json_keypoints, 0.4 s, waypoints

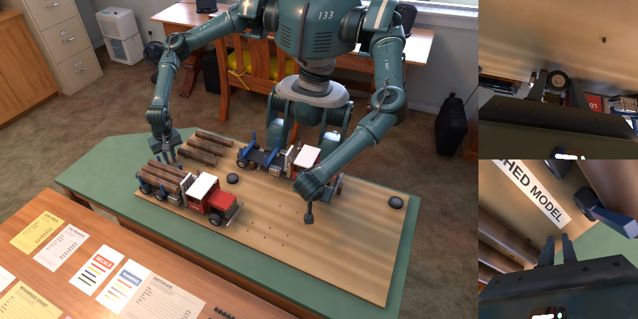R 515 -355 24, 0 0 -100, 87 -50 0, 16. L 449 199 50, -61 0 -79, 1 -100 0, 43. Base. Camera 1116 342 845, -61 -39 -69, -49 87 -6
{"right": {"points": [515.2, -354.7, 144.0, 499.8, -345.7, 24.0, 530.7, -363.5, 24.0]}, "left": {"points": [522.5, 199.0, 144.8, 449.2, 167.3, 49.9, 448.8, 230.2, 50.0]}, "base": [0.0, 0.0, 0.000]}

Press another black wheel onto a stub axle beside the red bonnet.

{"right": {"points": [513.6, -355.4, 131.0, 498.0, -345.9, 11.1, 529.0, -363.5, 11.0]}, "left": {"points": [516.0, 197.9, 143.8, 442.3, 172.1, 49.1, 441.9, 223.2, 49.3]}, "base": [0.2, 0.0, 0.000]}
